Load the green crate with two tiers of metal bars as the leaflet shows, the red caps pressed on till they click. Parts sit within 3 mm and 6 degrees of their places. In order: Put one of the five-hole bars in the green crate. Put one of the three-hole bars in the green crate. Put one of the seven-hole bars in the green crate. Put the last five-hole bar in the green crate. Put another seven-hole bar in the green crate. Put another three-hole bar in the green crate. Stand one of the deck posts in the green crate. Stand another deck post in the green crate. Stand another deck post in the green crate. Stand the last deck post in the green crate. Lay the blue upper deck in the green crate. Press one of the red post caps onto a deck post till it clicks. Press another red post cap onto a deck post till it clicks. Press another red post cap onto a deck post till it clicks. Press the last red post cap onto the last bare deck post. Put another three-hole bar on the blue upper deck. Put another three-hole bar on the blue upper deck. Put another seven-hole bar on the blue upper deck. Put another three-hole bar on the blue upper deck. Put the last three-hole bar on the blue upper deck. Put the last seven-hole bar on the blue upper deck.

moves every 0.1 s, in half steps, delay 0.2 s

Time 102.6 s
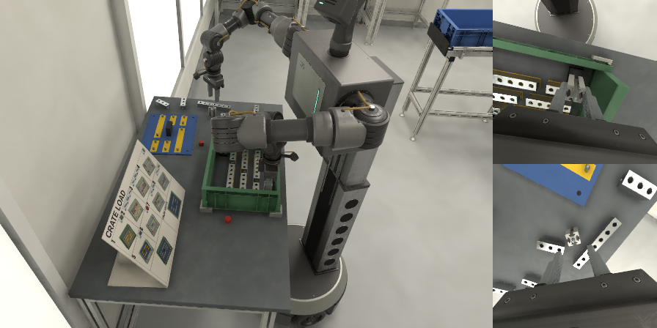C543 R476748629500600500439500579046e520647658 L538751486500600500494500400029e500656447

hold
hold
L503508499
L503520499
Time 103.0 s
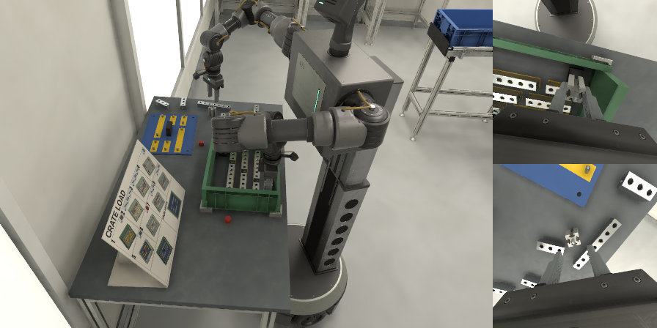C543 R476748630500600500439500579046e520647659 L538751487500600499494499400029e500656447

L502530501
L500534500
L501530498
L503524499
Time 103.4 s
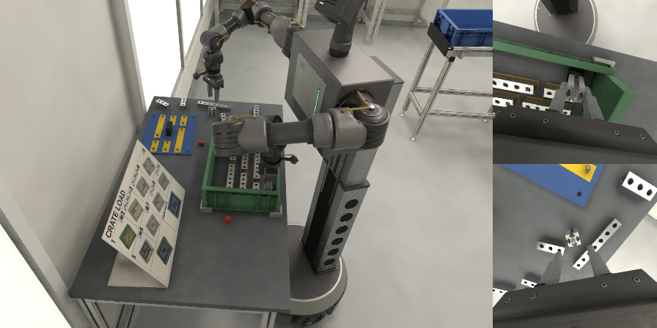C543 R476748630500600500439500579046e520647659 L538756487500600499494499400029e501661446

L503518499
L500516500
L500510500
hold
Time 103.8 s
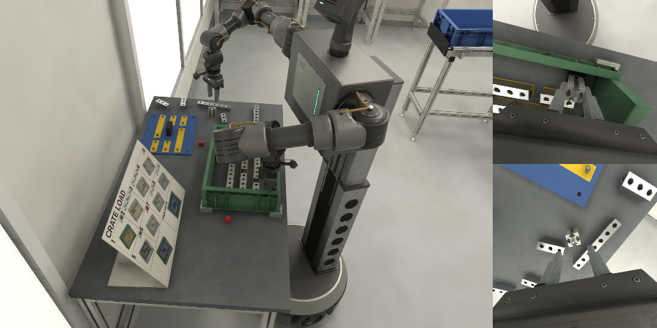C543 R476748630500600500439500579046e520647659 L538761487500600500494500400029e502665445

hold
R499508497 L500502500500500500514
R499518497500498500500 L501500498
R495534496 L501492498
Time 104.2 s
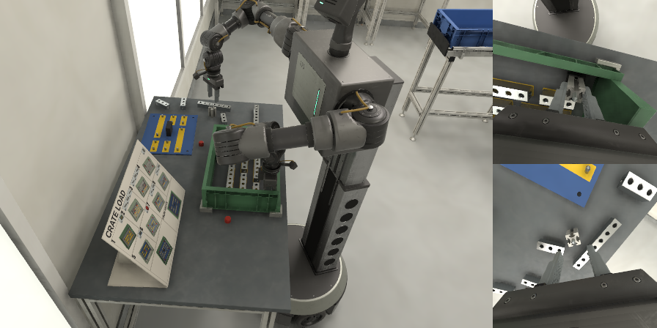C543 R476748629500600500439500579046e519648658 L538761487500600500494500400029e502666445

R494548493500496500500 L499480497
R494556493 L499462497
R496554494500498500500 L499442493
R497540497e485518489 L499422491
